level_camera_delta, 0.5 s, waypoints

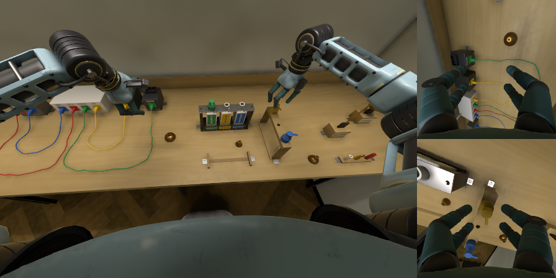R 297 408 445, 0 100 0, 91 0 42, 48, tips 18 -32 131, 19 32 131, -19 32 131, -19 -32 131. L -255 347 372, -2 90 43, 5 43 -90, 66, tips 19 41 131, 19 -42 131, -19 -42 131, -19 41 131. Base. Camera 598, 0 85 53, 100 0 0

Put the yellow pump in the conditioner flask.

R499536499500500500481t500510500i500490500m500492500r500508500 L500500500500500499499t500501500m500500500r500500500 B500500500
